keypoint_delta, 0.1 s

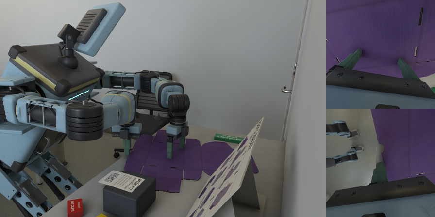R -128 490 995, 1 100 1, 99 -1 -11, 0. L 72 495 1032, 0 100 0, 47 0 88, 104. Base. Camera 510, 1 29 96, 100 -4 0

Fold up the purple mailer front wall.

R502477494517500508526496507 L500508500500500505495500498 B500500500
